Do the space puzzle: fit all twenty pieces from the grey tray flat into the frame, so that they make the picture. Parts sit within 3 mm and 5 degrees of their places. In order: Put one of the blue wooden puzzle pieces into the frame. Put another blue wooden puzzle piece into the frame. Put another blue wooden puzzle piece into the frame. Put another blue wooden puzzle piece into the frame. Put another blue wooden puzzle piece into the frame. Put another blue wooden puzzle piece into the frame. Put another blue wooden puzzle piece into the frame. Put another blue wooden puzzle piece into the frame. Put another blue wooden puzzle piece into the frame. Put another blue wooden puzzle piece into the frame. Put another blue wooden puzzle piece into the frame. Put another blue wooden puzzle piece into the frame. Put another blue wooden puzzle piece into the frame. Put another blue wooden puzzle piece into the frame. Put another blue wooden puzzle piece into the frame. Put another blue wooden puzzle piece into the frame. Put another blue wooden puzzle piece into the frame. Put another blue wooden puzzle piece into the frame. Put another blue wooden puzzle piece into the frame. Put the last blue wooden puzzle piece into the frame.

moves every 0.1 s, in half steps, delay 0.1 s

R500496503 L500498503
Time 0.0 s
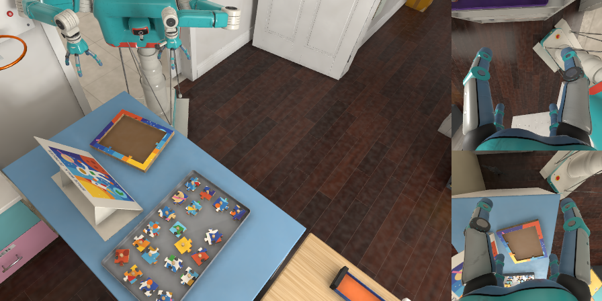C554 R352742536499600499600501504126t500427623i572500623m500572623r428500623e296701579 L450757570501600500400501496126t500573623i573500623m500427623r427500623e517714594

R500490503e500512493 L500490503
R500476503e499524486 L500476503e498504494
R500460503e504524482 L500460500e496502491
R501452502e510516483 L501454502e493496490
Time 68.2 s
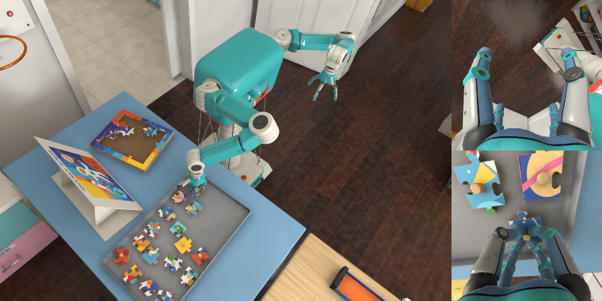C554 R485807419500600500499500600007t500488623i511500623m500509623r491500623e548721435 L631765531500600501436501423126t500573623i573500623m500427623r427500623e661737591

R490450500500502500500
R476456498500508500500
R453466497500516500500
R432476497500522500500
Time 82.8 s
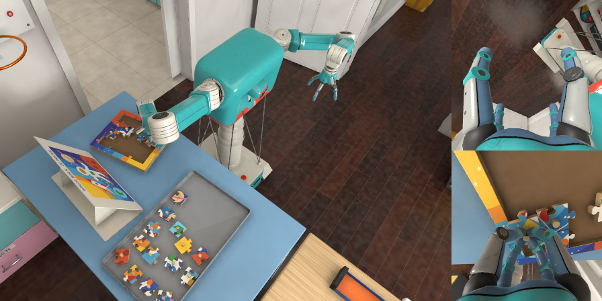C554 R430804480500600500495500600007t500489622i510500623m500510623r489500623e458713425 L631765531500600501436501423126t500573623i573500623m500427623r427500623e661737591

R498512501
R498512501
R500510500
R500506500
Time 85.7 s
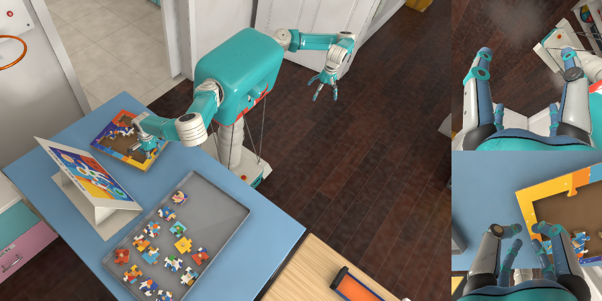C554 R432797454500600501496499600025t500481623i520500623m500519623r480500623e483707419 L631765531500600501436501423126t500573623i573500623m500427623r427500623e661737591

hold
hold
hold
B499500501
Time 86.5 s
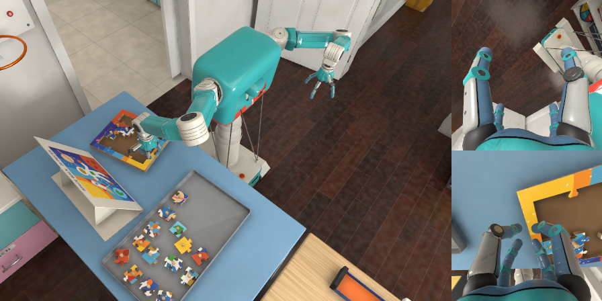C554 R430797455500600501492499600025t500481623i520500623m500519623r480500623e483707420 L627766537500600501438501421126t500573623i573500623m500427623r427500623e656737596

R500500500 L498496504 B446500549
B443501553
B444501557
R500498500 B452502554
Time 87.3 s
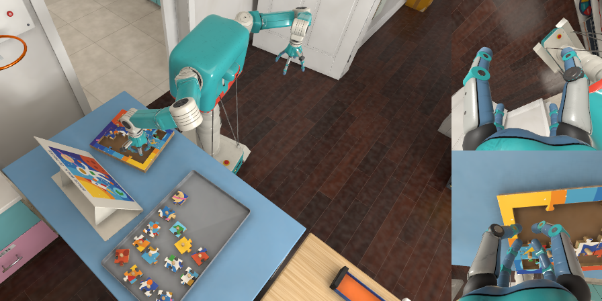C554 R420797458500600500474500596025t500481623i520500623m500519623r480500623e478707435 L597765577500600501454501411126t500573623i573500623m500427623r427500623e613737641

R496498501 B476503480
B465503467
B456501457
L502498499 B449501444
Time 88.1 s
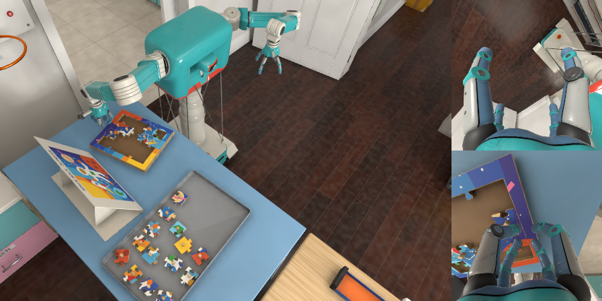C554 R366797502500600500498500600025t500481623i520500623m500519623r480500623e421707462 L566765573500600501434501425126t500573623i573500623m500427623r427500623e599737632

B467496441
B478495452
hold
R502498496 B502494482
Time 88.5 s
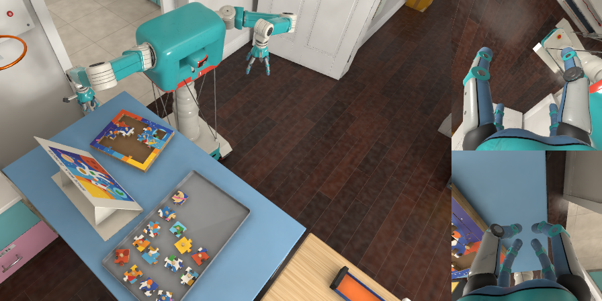C554 R347797522500600500509500600025t500481623i520500623m500519623r480500623e395707478 L554765570501600501426501432126t500573623i573500623m500427623r427500623e592737626

R504498495 L503500498 B510495495
L502498503 B518495504
B527495512
B534495520
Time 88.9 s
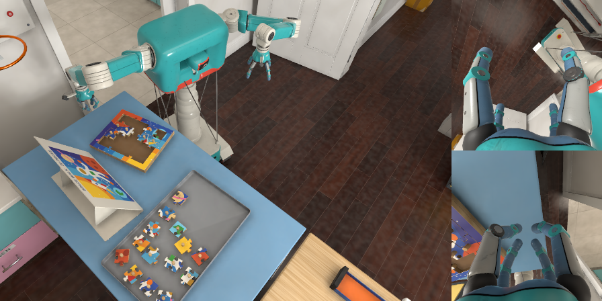C554 R348797522500600500514500599025t500481623i520500623m500519623r480500623e391707478 L557765561501600501423501436126t500573623i573500623m500427623r427500623e596737616

L503500498 B541496525
R502498499 B547497528
B553498530
B559499529
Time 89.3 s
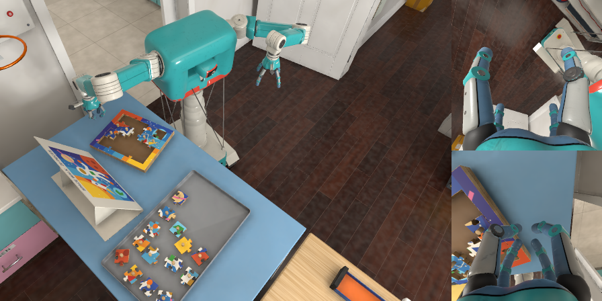C554 R361797506500600500512500599025t500481623i520500623m500519623r480500623e403707465 L569765548500600501424501435126t500573623i573500623m500427623r427500623e607737604

B563501528
B566502527
B569503523
B572504520
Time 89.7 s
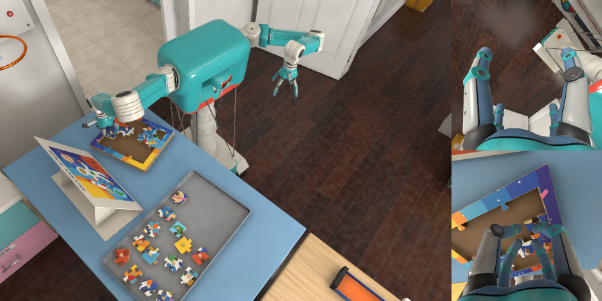C554 R382797480500600500507500600025t500481623i520500623m500519623r480500623e426707442 L588765533500600501427501431126t500573623i573500623m500427623r427500623e623738591

B573504518
B574505514
B573505511
B571505506
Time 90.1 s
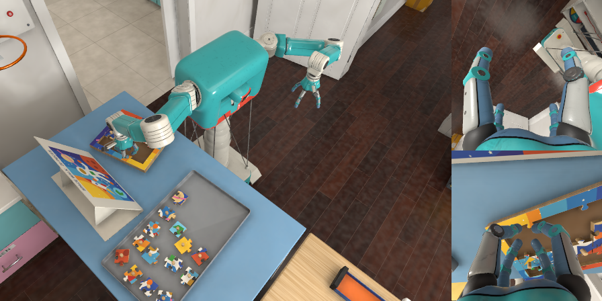C554 R410798451500600501501499600025t500481623i520500623m500519623r480500623e455707416 L612765516500600501432501427126t500573623i573500623m500427623r427500623e643737576

B569505502
B566505499
B562505498
B558505495
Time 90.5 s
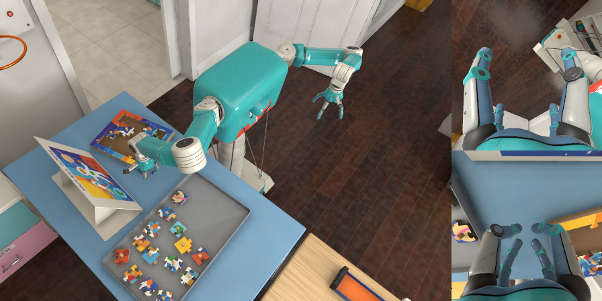C554 R435797426500600501497499600025t500481623i520500623m500519623r480500623e482707393 L634765500500600501435501424126t500573623i573500623m500427623r427500623e663737562

B553505491
B547504488
B541504487
B534504488
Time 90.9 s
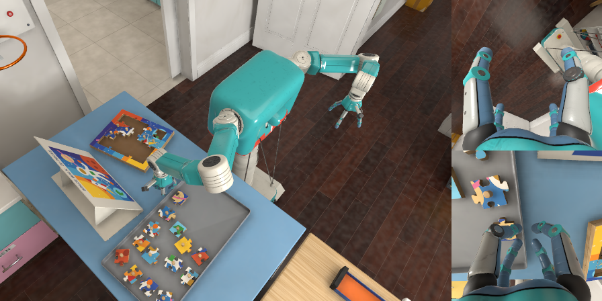C554 R454797410500600501494499600025t500481623i520500623m500519623r480500623e504707376 L652765489500600501437501422126t500573623i573500623m500427623r427500623e679737551

B527504488
B520504486
B513504486
hold
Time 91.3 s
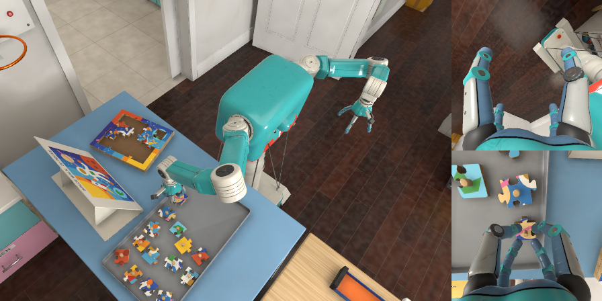C554 R463797403500600501494499600025t500481623i520500623m500519623r480500623e514707368 L660765482500600501437501422126t500573623i573500623m500427623r427500623e688737544

hold
hold
hold
R500498497 B500500500
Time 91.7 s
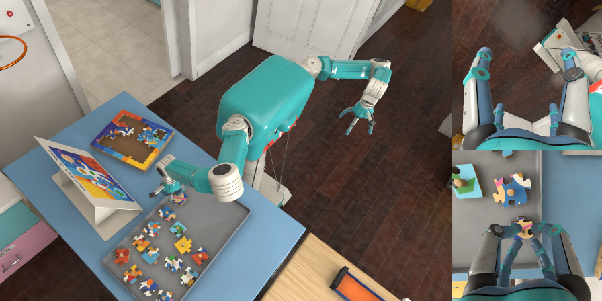C554 R461797405500600500496500600025t500481623i520500623m500519623r480500623e512707369 L660765480500600501436501424126t500573623i573500623m500427623r427500623e690737540

R500498490
R497498475
R488500449
R476502426
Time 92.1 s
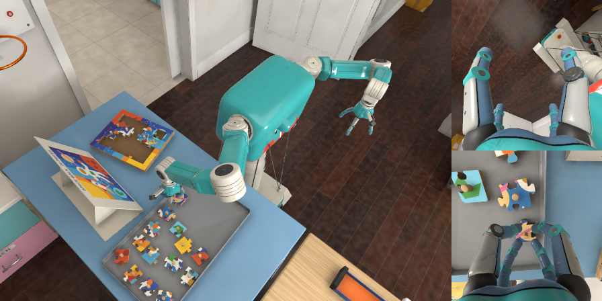C554 R461798401500600501496499600025t500481623i520500623m500519623r480500623e514707369 L660765480500600501436501424126t500573623i573500623m500427623r427500623e690737540

R457502406
R440502393
R429502391
R427504395
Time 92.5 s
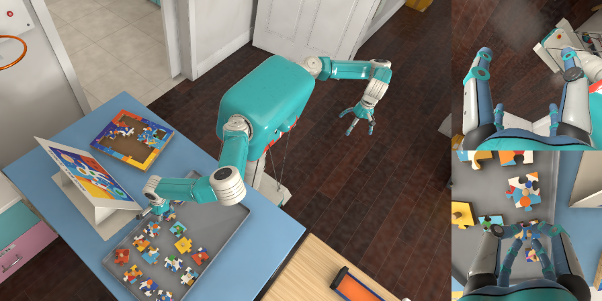C554 R450798380500600501496499600025t500481623i520500623m500519623r480500623e514709367 L660765480500600501436501424126t500573623i573500623m500427623r427500623e690737540

R432504409
R441504424
R455504444
R469504461
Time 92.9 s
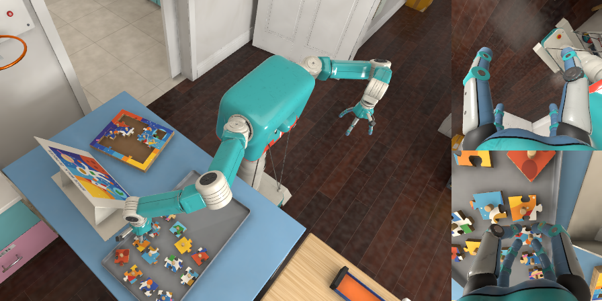C554 R436800362500600501496499600025t500481623i520500623m500519623r480500623e503716367 L660765480500600501436501424126t500573623i573500623m500427623r427500623e690738540

R480504475
R489504488
R495502494
hold
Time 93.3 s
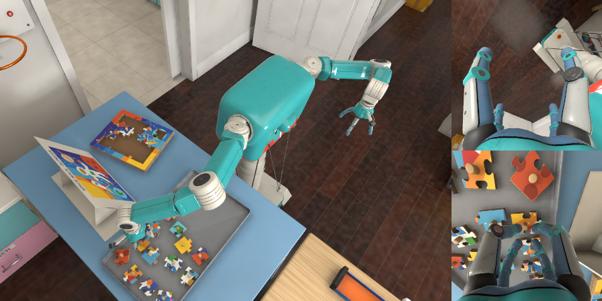C554 R432801357500600501496499600025t500481623i520500623m500519623r480500623e498719368 L660765480500600501436501424126t500573623i573500623m500427623r427500623e690738540

R498498501
hold
R500500503
R503510500e492496503
R504522499
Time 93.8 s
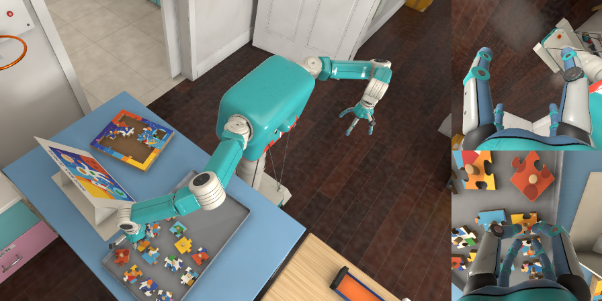C554 R432802357500600501496499600025t500481623i520500623m500519623r480500623e498719368 L660765480500600501436501424126t500573623i573500623m500427623r427500623e690737540

R503528500
R501530502t500505500i496500500m500497500r504500500
R500524500t500506500i495500500m500496500
R498514501i495500500r505500500
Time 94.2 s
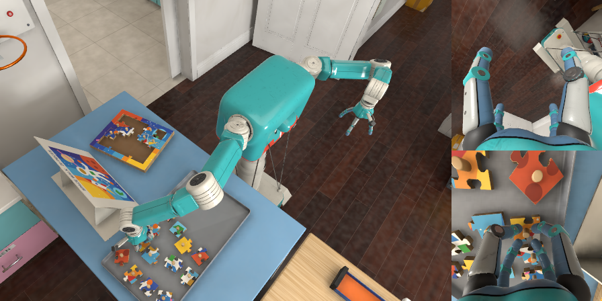C554 R433808357500600501496499600022t500483623i518500623m500519623r481500623e496720368 L660765480500600501436501424126t500573623i573500623m500427623r427500623e690737540

Rt500506500i495500500m500496500r505500500
R500500500t500506500i495500500m500496500r505500500
Rt500506500i495500500m500496500r505500500
Rt500506500i494500500m500495500r505500500
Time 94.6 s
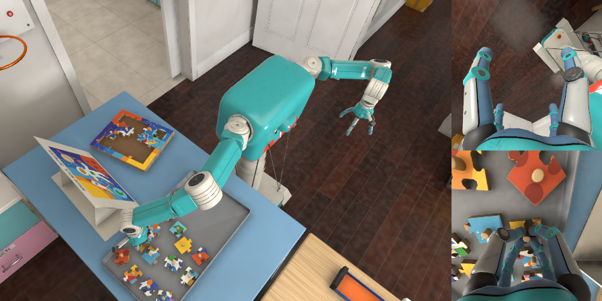C554 R433809357500600501496499600011t500490624i513500623m500514623r487500623e495720368 L660765480500600501436501424126t500573623i573500623m500427623r427500623e690737540

Rt500501500i494500500m500500501r505500500
Rt500500499i494500500m500500499r500500499
Rt500505497i495500497m500494497r506500497
R500490500t500509495i490500493m500488494r511500494
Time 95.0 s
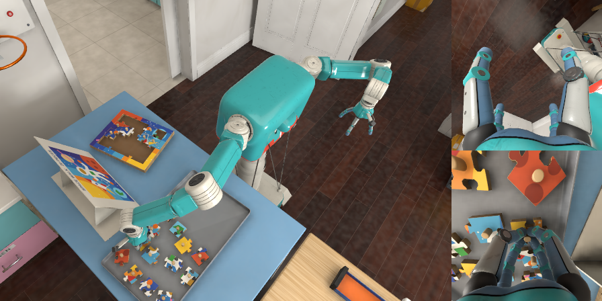C554 R433809357499600501496499600010t500491624i510500625m500514624r488500624e495720368 L660765480500600501436501424126t500573623i573500623m500427623r427500623e690737540

R500478500r513500494
R500462500t500507497i492500495m500490496r510500495
R501452504
R507450510m500490495r510500495
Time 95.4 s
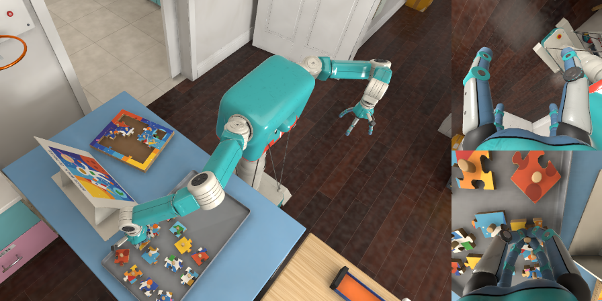C554 R433804357499600501496499600007t500493623i509500623m500513623r489500623e497719368 L660765480500600501436501424126t500573623i573500623m500427623r427500623e690737540

R517456517499498498500
R532468534i491500495m500489494
R544478554500496500500t500507496r511500494
R553488577500494500500e548468502
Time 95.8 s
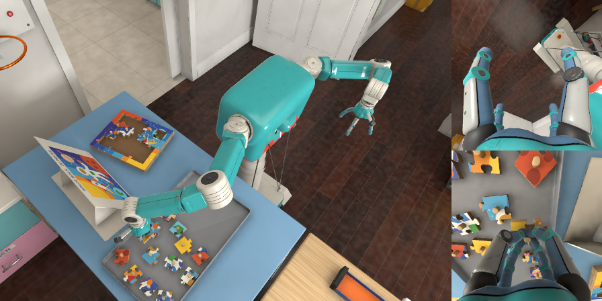C554 R439796362500600500495500600007t500493624i509500623m500513623r489500623e504715367 L660765480500600501436501424126t500573623i573500623m500427623r427500623e690737540

R553494597500494500500m499489495e539468506
R540498614502494499500m499488494e516474508
R526498625502494499500t500508496i490500494m499488494r512500493
R506498631502494499500i489501494m499487494r513501493
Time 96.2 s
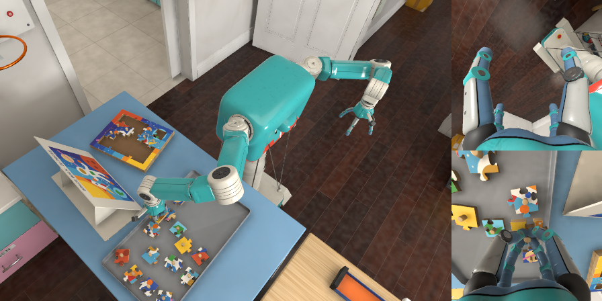C554 R449795384500600500490500600007t500493623i509500623m500513623r489500623e512709368 L660765480500600501436501424126t500573623i573500623m500427623r427500623e690738540

R489496631502492499500m499487493
R472496629502492499500i489501494m499487494r513501493
R461498624500492500500i489501494m499487494r513501493
R453498623501492502500
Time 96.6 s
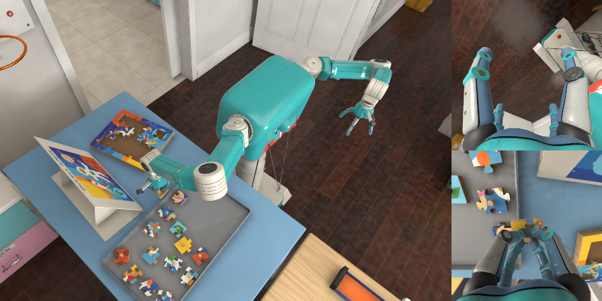C554 R446795411500600500485500599007t500493623i509500623m500513623r489500623e500709371 L660765480500600501436501424126t500573623i573500623m500427623r427500623e690737540

R447496622501492502500
R447496622502494499500
R449498621502494499500i489501494m499487493r513501493
R451498617500492500500
